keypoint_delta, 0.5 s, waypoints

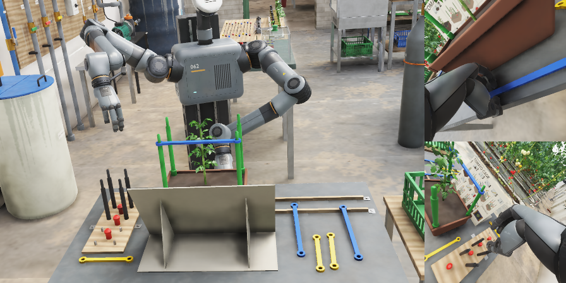R -371 565 1474, 0 100 2, 37 2 -93, 29, tips 17 24 123, 26 70 125, 6 70 124, -13 40 67. L -32 912 1590, 0 100 0, -10 0 99, 10, tips 17 -27 107, 26 -64 109, 6 -43 74, -13 -40 66. Base. Camera 910, -3 40 91, 100 8 0

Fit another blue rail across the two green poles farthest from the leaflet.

R500500499498500505502500496t500499500i500500500m500500500r500500500 L500503500502501494501501509t500496501i500508501m500500500r500500500 B500500500
